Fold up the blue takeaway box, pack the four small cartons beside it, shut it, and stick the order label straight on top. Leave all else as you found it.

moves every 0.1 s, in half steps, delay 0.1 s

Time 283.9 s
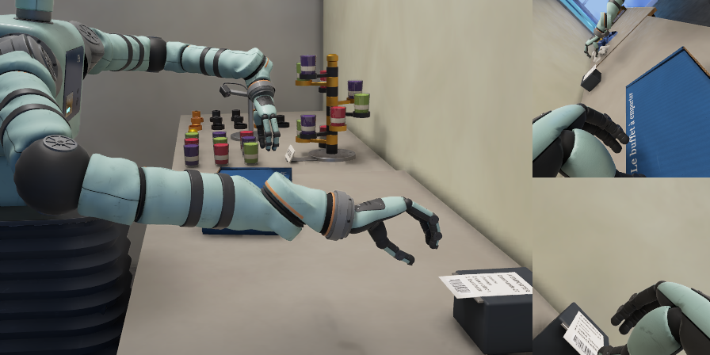C514 R550576476564577506576436507025t513520605i518558605m503558605e436542450 L499574644503600492465508593036t513485605i518436605m503437605e426525702

R501516502500498482500
R504530499503500469500
R508540494503502461500
R508548488503504463500
R512546493502504472500
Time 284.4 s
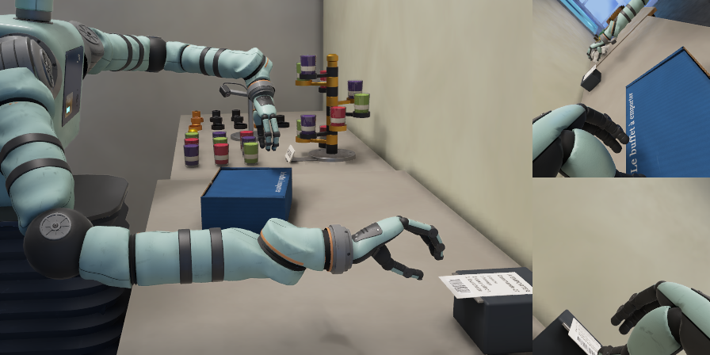C514 R553583475580559508559419506025t512520605i518558605m503558605e432567463 L499574644503600492465508593036t513485605i518436605m503437605e426525702

R524530504501502483500e544542602
R532514507
R528502505
R517498501
R507496499
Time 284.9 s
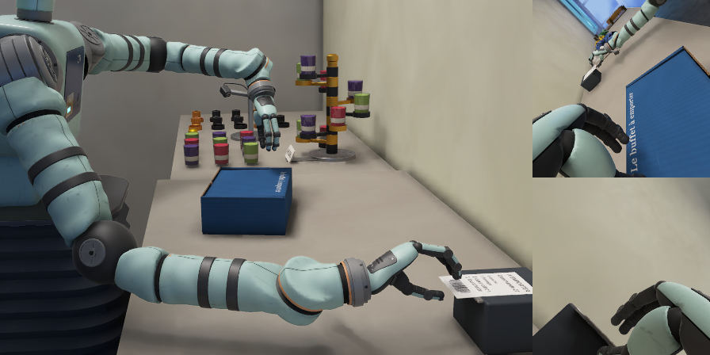C514 R560589476586550508550413505025t512520605i518558605m503558605e440579485 L499574644503600492465508593036t513485605i518436605m503437605e427525702

hold
hold
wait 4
R497496497
hold
hold
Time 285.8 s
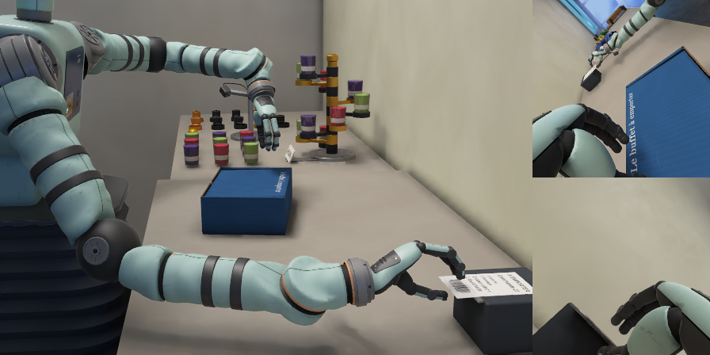C514 R561589476586550508550414505025t512520605i518558605m503558605e442578486 L499574644503600492465508593036t513485605i518436605m503437605e426525702

hold
Rt500506500i500495500m500495500
hold
Rt500506500i500495500m500495500
Rt500505500i500495500m500495500
Rt500505500i500495500m500495500
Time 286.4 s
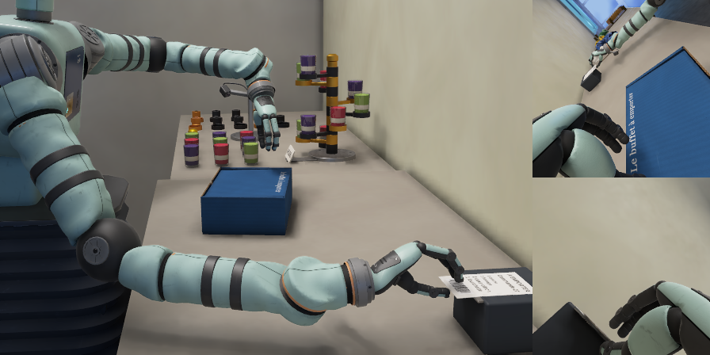C514 R561589475586550508550414505015t513526605i518553605m503553605e442578486 L499574644503600492465508593036t513485605i518436605m503437605e426525702

Rt500505500i500495500m500495500
Rt500505500i500494500m500495500
Rt500505500i500495500m500495500
Rt500505500i500494500m500495500
Rt500506498i499495498m500498499
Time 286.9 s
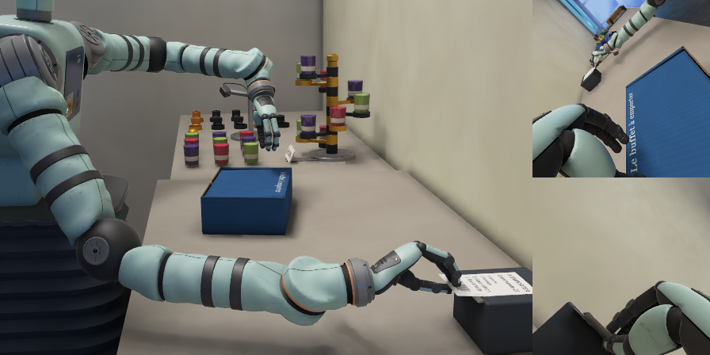C514 R561589475586550508550414505001t513532605i518546606m503546606e442578486 L499574644503600492465508593036t513485605i518436605m503437605e426525702

R498496501t502520491i499487494m501495496
Rt504531482i498481489m501491494
Rt505533480i498478487m501489494
Rm500488494
Rt505530482
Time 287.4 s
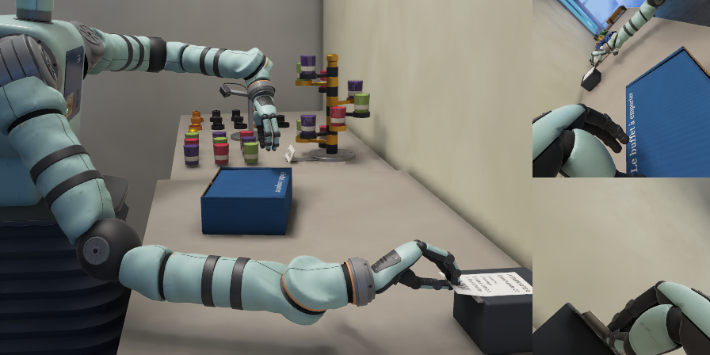C514 R561588475586550508550413505000t513536604i518544605m505545605e442578486 L499574644503600492465508593036t513485605i518436605m503437605e426525702

hold
Ri498478488
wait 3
R497496500
R497492500
R500482500
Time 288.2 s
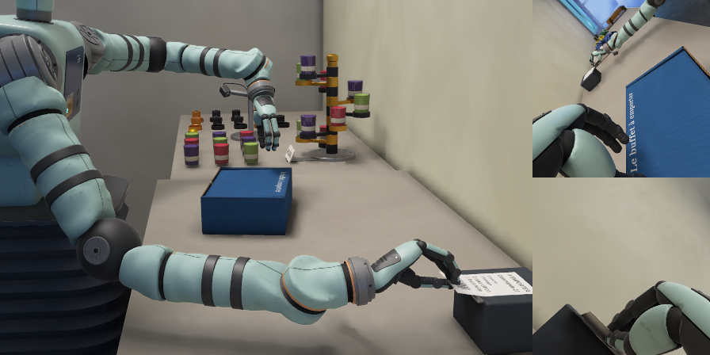C514 R561588476586550508550413504000t512536604i518544605m505545605e442578486 L499574644503600492465508593036t513485605i518436605m503437605e426525702

R501468502
R503452500
R503438500
R496428501499500498500
R481422505
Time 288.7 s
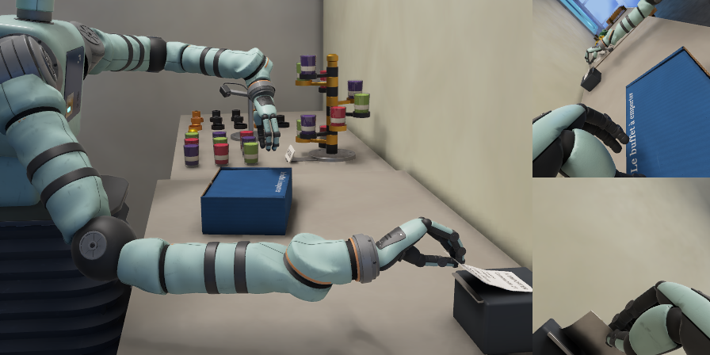C514 R562578476586550508550414505000t513537603i518543605m505544605e441575479 L499574644503600492465508593036t513485605i518436605m503437605e426525702

R467432523
R453454547
R444474570
R442486583
R441492589e475504492
